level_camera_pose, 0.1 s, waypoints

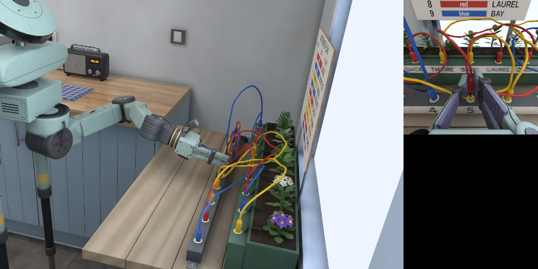R 118 539 1062, 94 26 -20, -21 0 -98, 11. Base. Camera 628, 4 40 92, 100 -10 0
R530635515594526480479500402011 B500500500

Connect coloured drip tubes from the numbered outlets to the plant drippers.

R530635515594526480479500402000 B501500500
